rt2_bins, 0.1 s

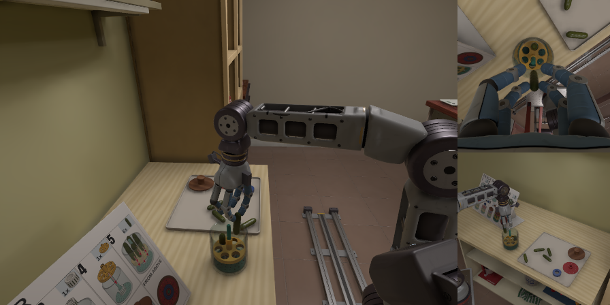R 695 155 195, 7 0 -100, 4 -100 0, 23, tips 18 -20 147, 18 19 147, -18 16 150, -18 -15 149. Base. Camera 271 539 626, 68 -60 -42, -67 -74 -3

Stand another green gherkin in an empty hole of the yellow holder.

0 128 129 128 127 129 122 208 128 128 128 128 128 128 128 128 128 128 128 128 128 128 128
